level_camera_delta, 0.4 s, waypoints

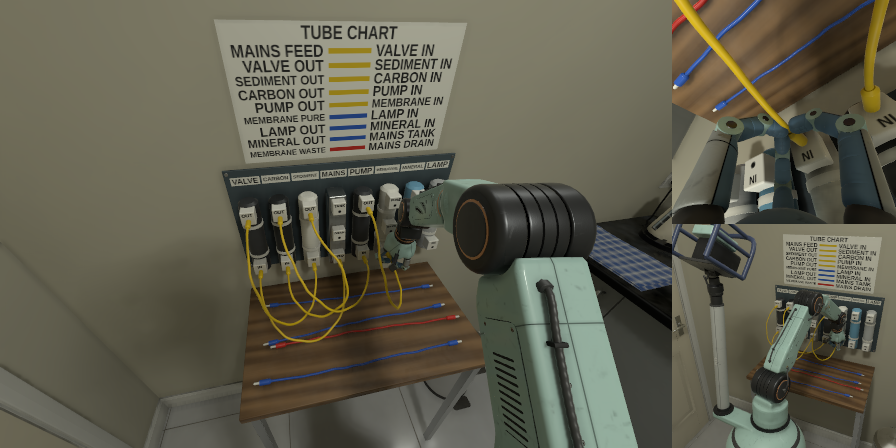R 184 587 600, -6 95 29, -58 -27 76, 1, tips 0 -3 131, 12 7 132, -8 2 131. Base. Head -8 36. Camera 1547, 0 59 81, 100 0 0

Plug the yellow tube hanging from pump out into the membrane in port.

R500499502501501500531t500528472i467481459m530485460 B501500500 E500500
